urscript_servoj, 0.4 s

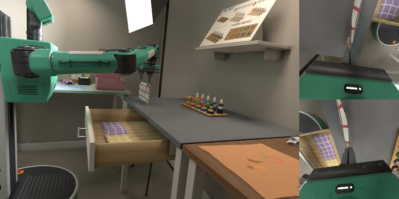R joints 95 15 -78 70 89 -104 -35, 688 -56 936, 0 0 -100, 100 -1 0, 2. L joints 95 23 -78 74 90 -105 -40, 690 126 936, 0 1 -100, -100 2 0, 2. Torso joints 457. Base. Camera 278 -1181 1040, 35 92 -17, 94 -34 8
servoj([1.6578, 0.2692, -1.3527, 1.2175, 1.5585, -1.8212, -0.6105]) # right
rq_move(250) # right
servoj([1.6574, 0.4066, -1.3594, 1.2917, 1.5676, -1.8295, -0.6973]) # left
rq_move(250) # left
set_torso([0.457])
set_base([0.000, 0.000, 0.0000])

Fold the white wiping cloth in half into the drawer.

servoj([1.6846, 0.4253, -1.4028, 1.4078, 1.6371, -1.7985, -0.5677]) # right
rq_move(255) # right
servoj([1.6965, 0.3667, -1.4234, 1.3753, 1.6414, -1.7850, -0.5653]) # left
set_base([0.000, 0.000, -0.0001])
